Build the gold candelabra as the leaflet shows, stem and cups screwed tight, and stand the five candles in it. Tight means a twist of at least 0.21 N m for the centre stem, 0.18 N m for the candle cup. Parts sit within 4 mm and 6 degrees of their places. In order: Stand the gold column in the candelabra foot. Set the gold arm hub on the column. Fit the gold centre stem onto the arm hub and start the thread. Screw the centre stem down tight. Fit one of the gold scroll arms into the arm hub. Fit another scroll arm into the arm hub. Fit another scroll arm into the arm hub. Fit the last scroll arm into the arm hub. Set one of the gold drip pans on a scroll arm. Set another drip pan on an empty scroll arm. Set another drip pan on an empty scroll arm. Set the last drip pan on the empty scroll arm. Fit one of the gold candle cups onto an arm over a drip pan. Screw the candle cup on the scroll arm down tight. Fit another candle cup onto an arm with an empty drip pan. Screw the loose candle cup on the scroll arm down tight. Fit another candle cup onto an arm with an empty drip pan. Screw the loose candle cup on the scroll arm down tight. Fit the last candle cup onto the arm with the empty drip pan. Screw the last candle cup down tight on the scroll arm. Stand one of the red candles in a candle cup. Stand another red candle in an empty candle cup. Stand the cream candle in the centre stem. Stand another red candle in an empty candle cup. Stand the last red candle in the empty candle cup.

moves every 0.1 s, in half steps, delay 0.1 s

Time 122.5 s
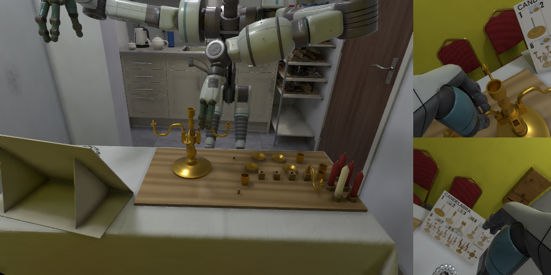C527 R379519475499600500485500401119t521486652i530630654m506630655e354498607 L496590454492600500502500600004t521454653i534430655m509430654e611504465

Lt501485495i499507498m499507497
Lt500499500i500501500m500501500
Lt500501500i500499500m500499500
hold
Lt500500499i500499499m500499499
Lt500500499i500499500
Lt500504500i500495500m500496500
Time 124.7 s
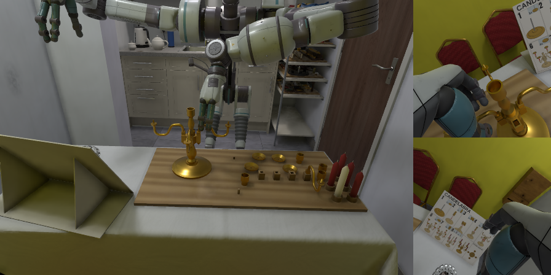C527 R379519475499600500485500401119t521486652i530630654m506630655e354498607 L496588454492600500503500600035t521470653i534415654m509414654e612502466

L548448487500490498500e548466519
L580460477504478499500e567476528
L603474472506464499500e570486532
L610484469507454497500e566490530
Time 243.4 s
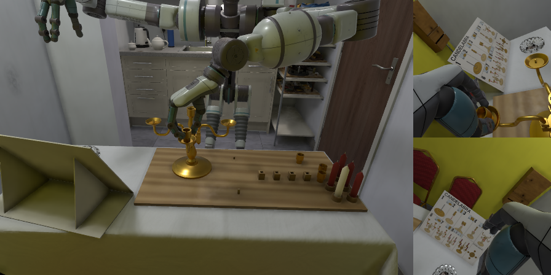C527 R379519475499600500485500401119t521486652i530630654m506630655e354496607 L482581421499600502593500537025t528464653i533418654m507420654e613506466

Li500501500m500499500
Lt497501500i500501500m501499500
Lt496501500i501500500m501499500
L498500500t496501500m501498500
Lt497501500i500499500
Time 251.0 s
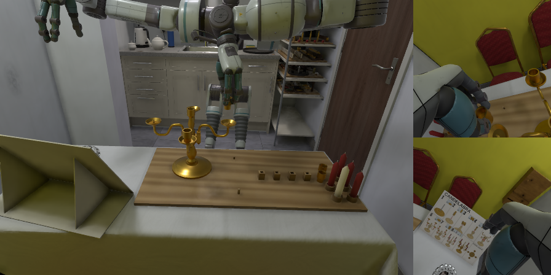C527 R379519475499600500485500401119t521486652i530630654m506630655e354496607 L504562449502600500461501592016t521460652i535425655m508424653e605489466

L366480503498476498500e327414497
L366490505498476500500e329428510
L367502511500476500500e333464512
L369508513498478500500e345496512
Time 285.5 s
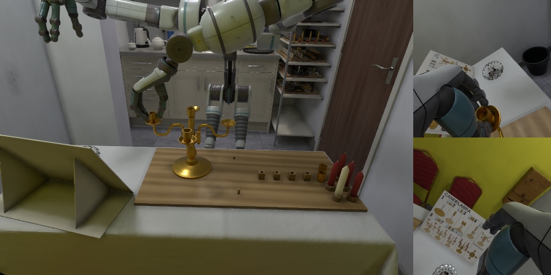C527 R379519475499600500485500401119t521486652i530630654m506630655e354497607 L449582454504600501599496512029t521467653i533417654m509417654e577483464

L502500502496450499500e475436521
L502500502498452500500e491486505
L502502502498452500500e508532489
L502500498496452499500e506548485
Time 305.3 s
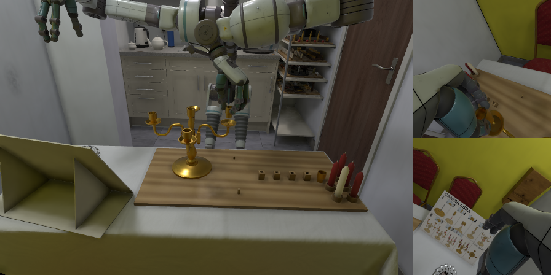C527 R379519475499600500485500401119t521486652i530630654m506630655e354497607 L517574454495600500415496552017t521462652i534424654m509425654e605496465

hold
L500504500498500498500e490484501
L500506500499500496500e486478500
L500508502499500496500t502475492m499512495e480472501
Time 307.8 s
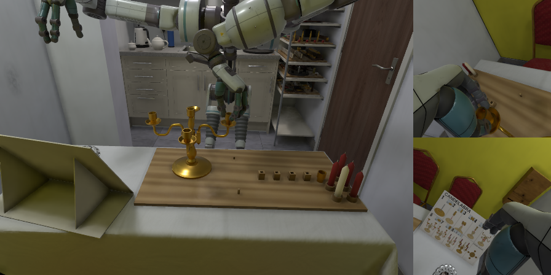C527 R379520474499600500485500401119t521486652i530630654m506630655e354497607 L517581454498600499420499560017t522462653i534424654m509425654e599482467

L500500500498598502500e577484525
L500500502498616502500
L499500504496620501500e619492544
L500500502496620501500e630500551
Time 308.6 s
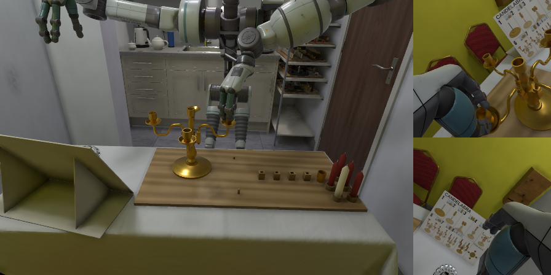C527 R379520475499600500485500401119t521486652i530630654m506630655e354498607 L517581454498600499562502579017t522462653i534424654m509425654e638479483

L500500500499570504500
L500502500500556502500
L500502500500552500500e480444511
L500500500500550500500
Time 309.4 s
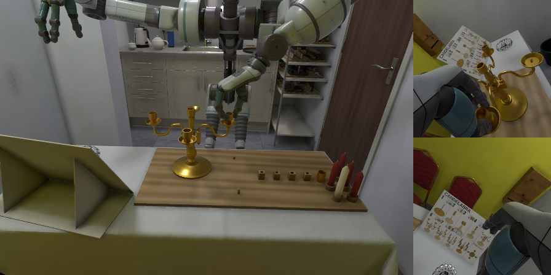C527 R379520475499600500485500401119t521486652i530630654m506630655e354497607 L517581454497600499597503523017t522462653i534424654m509426654e637468487

L500502500500534500500
L500502500500534500500
L500502500500538500500
L500502500498550500500t500475492
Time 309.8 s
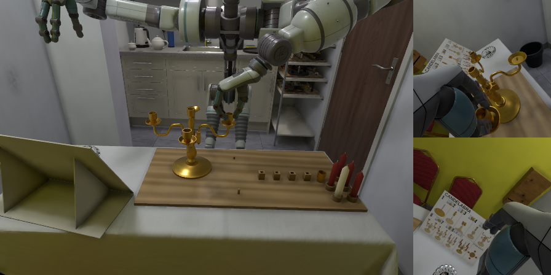C527 R379520475499600500485500401119t521486652i530630654m506630655e354497607 L517581454497600499600503498017t522462653i534424654m508426654e644485485

L500502500498564498500e496576475
L500504498498574498500
L500504498498588498500e453558459
L500502498498602498500e432544452
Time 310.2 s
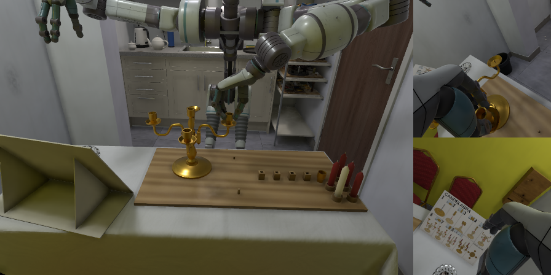C527 R379520475499600500485500401119t521486652i530630654m506630655e354498607 L517581454496600499584503446017t522462653i534424654m508425654e640499479

L498502500498612498500e407530444
L498504500497618495500e393520444
L498504500497620495500e388508449
L498502500495620495500e385498455
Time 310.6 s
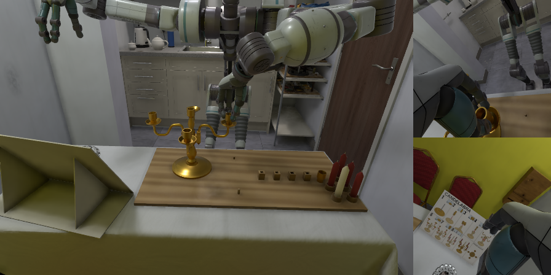C527 R379520475499600500485500401119t521486652i530630654m506630654e354497607 L517581454495600499530501404017t522462653i534424654m509426654e622504469

L498502500495620495500e386480463
L498502500495620495500e395468473
L498500498493620495500
L498504500493618495500e425476487
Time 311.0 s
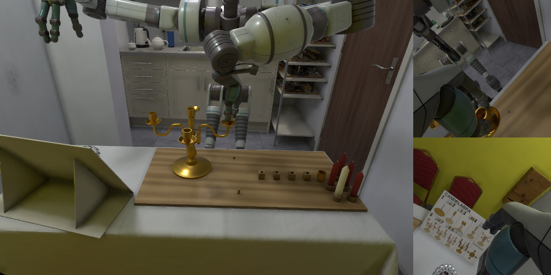C527 R379520475499600500485500401119t521486652i530630654m506630655e354497607 L517581454494600501442497419017t522462653i534424654m509426654e603500464

L498502500495588495500
L498500500495544495500
Lt499475491
hold
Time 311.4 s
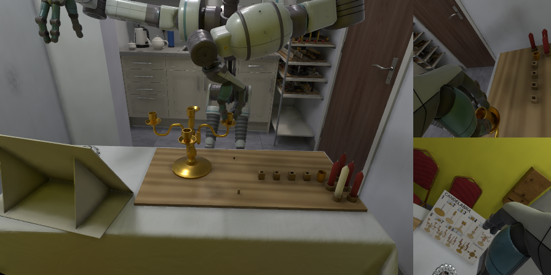C527 R379520475499600500485500401119t521486652i530630654m506630655e354497607 L517581454496600500421497439017t522462653i534424654m509426654e597497463

hold
L500500500500500500500
hold
hold
hold
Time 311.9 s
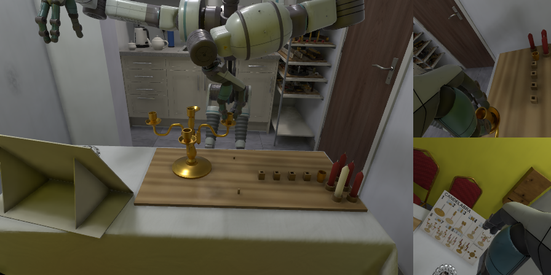C527 R379520475499600500485500401119t521486652i530630654m506630655e354497607 L517581454496600501421497439017t522462653i534424654m509426654e597498463

L500500500500500500500
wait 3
L500502498t499479493i498513496m500510496
L501504496498498498500t499491498i499505499m500504499
L500504498498494498500t500501500i499500500m499500500
L500502498498484500500i500499500m500499500
L500502498500460500500e518506503
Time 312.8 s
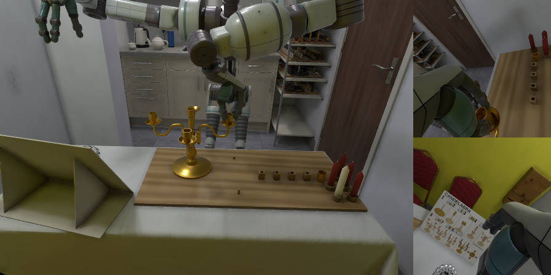C527 R379520475499600500485500401119t521486652i530630654m506630655e354497607 L517581454497600500422497437020t521464653i534423655m508424655e597498463

L502502498502434500500t501500500i500499500m501499500
L502502500504410501500t501501500i500498500m500498500e551512509
L502504500504394503500t501504499i499495499m500494499
L502500498504386503500t500504500m500493499e584514520
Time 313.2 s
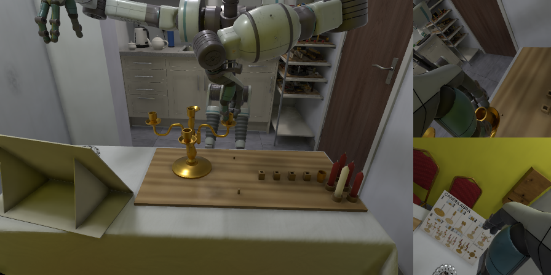C527 R379520475499600500485500401119t521486652i530630654m506630655e354497607 L517581454498600499460498408024t522466653i534421655m509421655e606500464

L504500501504386503500t500502500i500497500e595510528
L502498500503386505500t500499501m500499501e606502538
L502498502503384505500m500501500e607498544
L502500502505384505500e606490550
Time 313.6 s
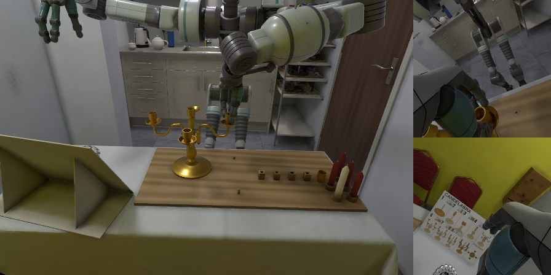C527 R379520475499600500485500401119t521486652i530630654m506630655e354497607 L517581454498600498537499407031t522468653i534417655m509416655e624501471

L502500502505386505500
L500498502503392507500e589466555
L500496502501400506500
L500494502501414504500
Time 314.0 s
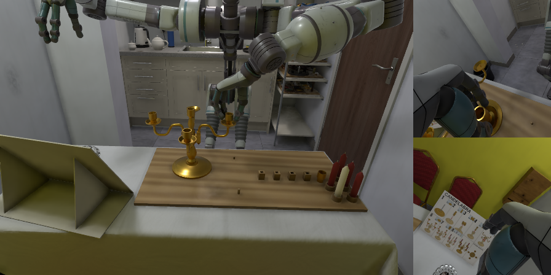C527 R379520474499600500485500401119t521486652i530630654m506630655e354497607 L517582454498600500591501459030t522467653i534417655m509417654e640494480

L500498502501432504500e524436532
L498498502499444504500
L498500500500448502500
L498498502500452502500e451386515
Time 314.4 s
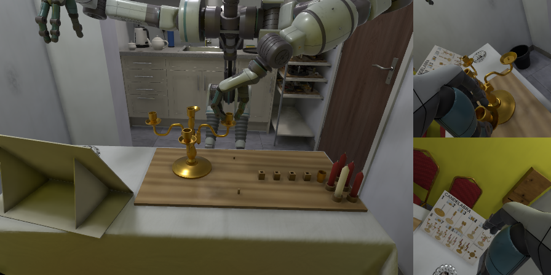C527 R379520475499600500485500401119t521486652i530630654m506630655e354497607 L517581454497600500600503505030t522467653i534417655m509417654e641479485

L500498502500460500500
L500496502500468500500e435394515
L502500502500472500500e456432512
L502500502500474500500
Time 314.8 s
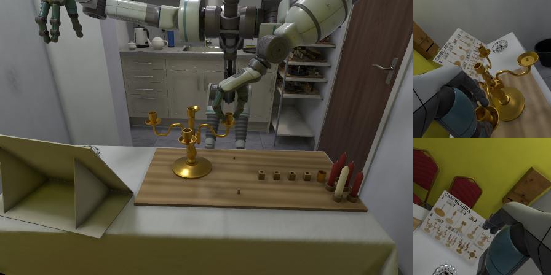C527 R379520475499600500485500401119t521486652i530630654m506630655e354497607 L517581454497600500594503533030t522467653i534417655m509417654e630460488

L500500500500474500500
L500500498502472500500
L502500498500472500500e549566495
L500498500500472500500
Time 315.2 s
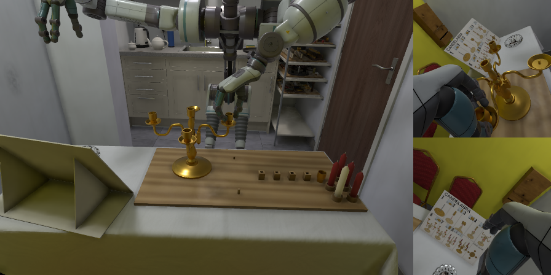C527 R379520475499600500485500401119t521486652i530630654m506630655e354497607 L517581454497600500587503549030t522467653i534417655m509417654e637468487

L498502502500456500500
L496500501502436500500e509558481
L498500500502420500500e484542473
L498498498502406500500
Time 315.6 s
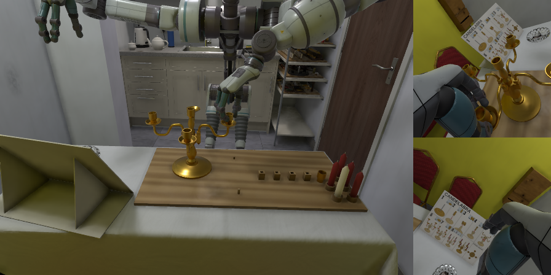C527 R379520475499600500485500401119t521486652i530630654m506630655e354497607 L517581454497600500565502576030t522467653i534417655m509417654e639479484

L498502500502394500500e416508449
L496500499502388498500
L494500499503386496500e373494441
L496504501503386496500e368500447
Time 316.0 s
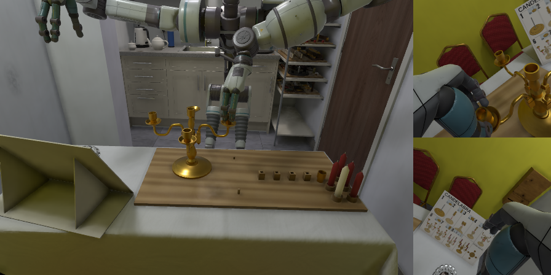C527 R379520475499600500485500401119t521486652i530630654m506630655e354497607 L517581454495600500488499599030t522467653i534417655m509417654e622481474

L498502500503386496500e377502456
L500506502505386495500e384500465
L500500500505392497500e400502475
L498500502505430497500
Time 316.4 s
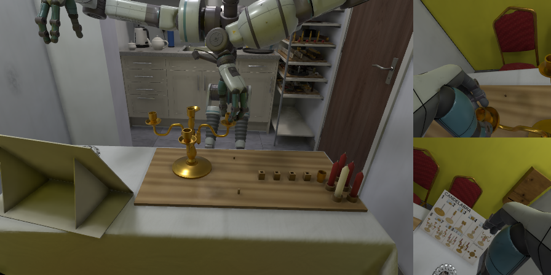C527 R379520475499600500485500401119t521486652i530630654m506630655e354497607 L517581454495600499428497569030t522467653i534417655m509417654e601481467

L500502502503470496500
hold
hold
hold
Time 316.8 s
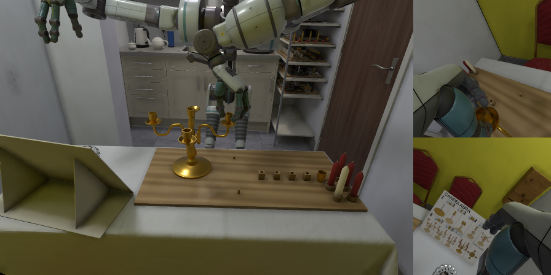C527 R379520475499600500485500401119t521486652i530630654m506630655e354497607 L517581454496600499414498552030t522467653i534417655m509417654e598482466

hold
hold
hold
L500500500
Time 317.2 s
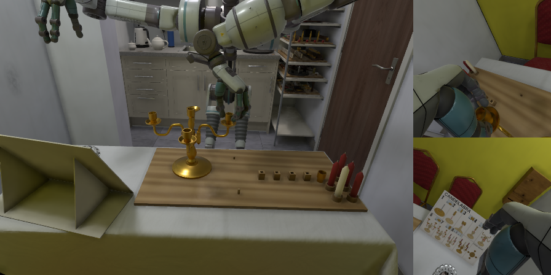C527 R379520475499600500485500401119t521486652i530630654m506630655e354497607 L517581454497600499415498552030t522467653i534417655m509417654e598482466

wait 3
L498500500500502500500t500496500i500503500m500503500
L500500500500506500500t500495500i500505500m500504500
L500500500500512500500t500495500i500505500m500504500
L500500500500520500500t499498500i500505500m500504500
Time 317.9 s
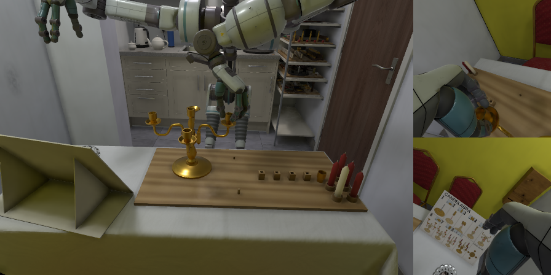C527 R379520475499600500485500401119t521486652i530630654m506630655e354497607 L516581454497600499417498555022t522464654i534421655m509420654e598482466

L500500500498542500500t499500499i500505500m500499500
L502500500498566500500t500494498i499502499m500501499e546484515
L502500502498590500500t501482495i499506497m500506497e569478524
L502500502496606499500t502473491i498509496m500512495e596480532
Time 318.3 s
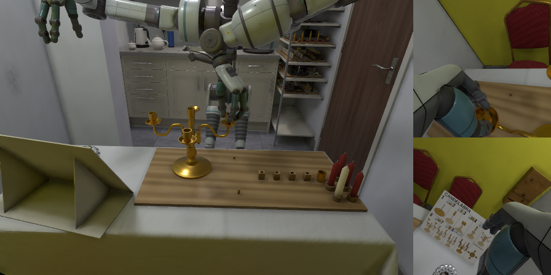C527 R379520474499600500485500401119t521486652i530630654m506630654e354497607 L516581453497600500446499584019t523462653i533424654m509421654e606479469

L503500505496612501500t501472490i498511496m499513495e613492541
L504498503496614501500t501474491e626498549
L506500503498614502500e627508555
L504498501498612502500t500475491e615504557
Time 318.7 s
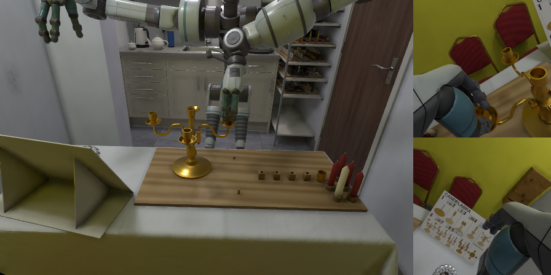C527 R379520475500600500485500401119t521486652i530630654m506630655e354498607 L516582454499600500521501598017t524460653i533425654m508421654e627478477

L504498501497604504500m500514495e589494553
L504500501497596504500
L502498498499580504500
L502498498500556502500e499458518
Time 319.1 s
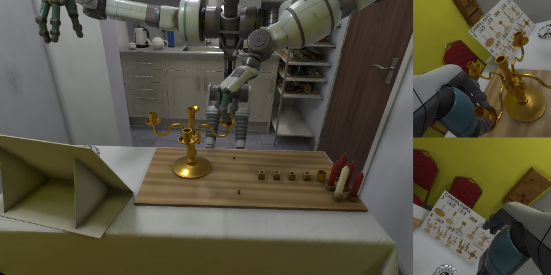C527 R379520475499600500485500401119t521486652i530630654m506630655e354497607 L517582454498600499580503561017t524460653i533425654m508421654e639474486

L500498498502536502500
L500500500502528502500
L500500498502526500500
L502500500500526500500t499475491
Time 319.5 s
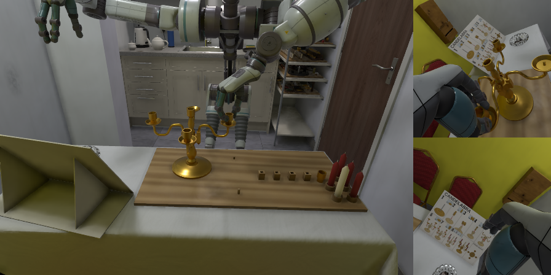C527 R379520475499600500485500401119t521486652i530630654m506630655e354497607 L517582454497600500589503545016t524460653i533425654m508421654e635466487

L500500500500526500500e447434506
L500500498498524500500e465462503
L499500496498526500500
L498502498500534498500
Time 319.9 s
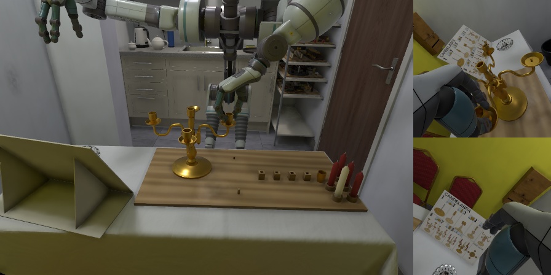C527 R378520475499600500485500401119t521486652i530630654m506630655e354497607 L517581454497600498596504529016t523460653i533425653m508421654e630459488

L502502500500542498500e581630483
L504504499500546500500
L500502500500546502500t498475491i499509497m500514494e537604485
L498502502500550500500
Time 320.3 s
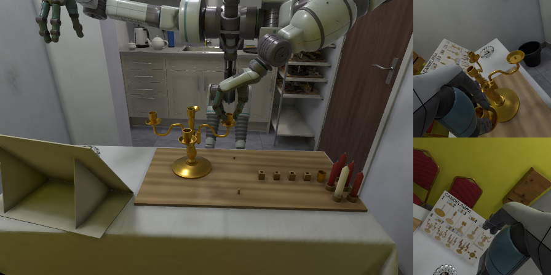C527 R379520474499600500485500401119t521486652i530630654m506630655e354497607 L517581454497600499600503499016t523460653i533425653m508421654e642482485

L498500500498566498500e498582473
L500504500498582498500e473578464
L500504498500594498500e452564457
L498504498500604498500e427546449
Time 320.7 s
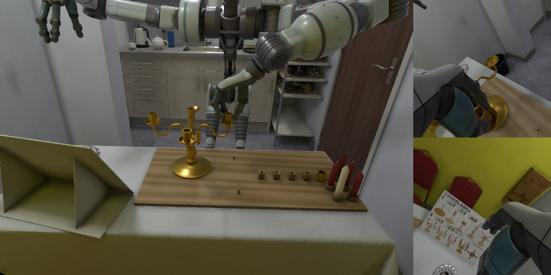C527 R379520475499600500485500401119t521486652i530630654m506630655e354497607 L518581454496600499586502449016t522460653i534426653m508421654e639497479

L496502497498612498500
L496504501497616495500e395518446
L496502499497614495500e388504451
L496502499497614495500e387496457
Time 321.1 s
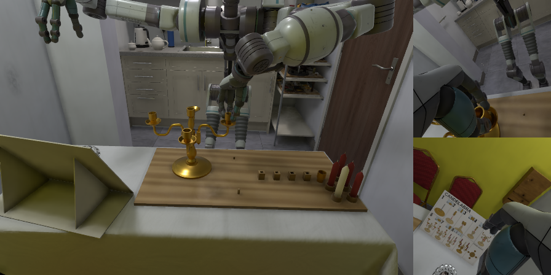C527 R379520475499600500485500401119t521486652i530630654m506630655e354497607 L517581454495600499526501403016t522460653i534426653m508421654e621501469

L496504499495614495500e394488466
L496504499495614495500e400470475
L496502499493614495500e412466483
L496502499493614495500
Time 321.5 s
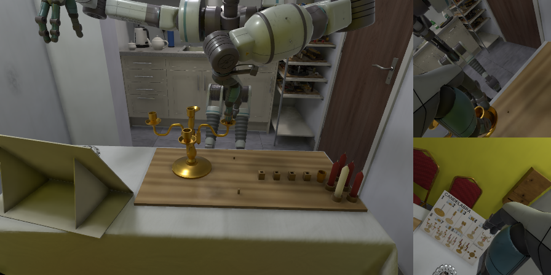C527 R379520475499600500485500401119t521486652i530630654m506630655e354497607 L517582454495600500450498413016t522460653i534426653m508421654e603497464

L496500499495588495500e449484493
L500502500497546495500
hold
hold
